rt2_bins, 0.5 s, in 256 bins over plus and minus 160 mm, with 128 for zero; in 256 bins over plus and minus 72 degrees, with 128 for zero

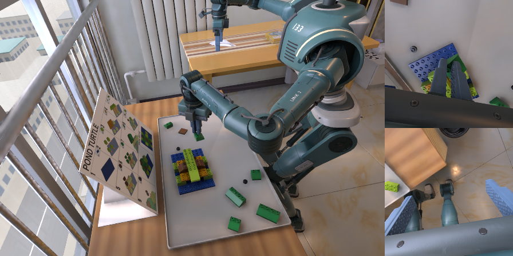R 420 -220 255, 0 0 -100, 0 -100 0, 110. L 452 274 114, 0 0 -100, -96 26 0, 8. Base. Camera 286 943 700, 20 -74 -64, -98 -19 -8

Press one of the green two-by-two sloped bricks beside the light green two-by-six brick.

0 128 128 128 128 128 128 0 124 175 116 128 128 119 254 128 128 128
